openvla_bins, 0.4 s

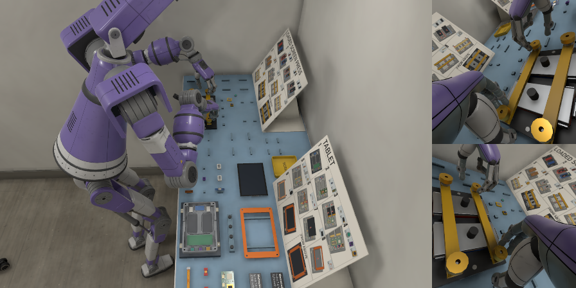R -37 -101 1526, 0 68 74, 67 -55 50, 43, tips 15 21 124, 27 82 126, 6 76 126, -10 40 66. L -53 -259 1671, 1 68 74, -79 -44 42, 44, tips 15 -20 124, 24 -77 125, 5 -81 127, -10 -40 66. Base. Camera 1112, 0 -68 -74

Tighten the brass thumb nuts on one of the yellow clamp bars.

137 118 138 128 128 128 91 128 128 128 127 125 127 129 130 129 128 128 128 143 133 123 128 128 128 94 128 128 128 128 126 128 128 130 128 128 128 128 128 128 128
